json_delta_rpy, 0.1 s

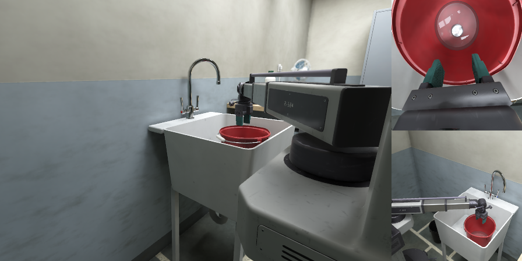R 526 -540 313, 0 0 -100, -9 -100 0, 59. Base. Camera 4 448 560, 64 -72 -26, -75 -66 -1

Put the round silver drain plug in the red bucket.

{"done": true}
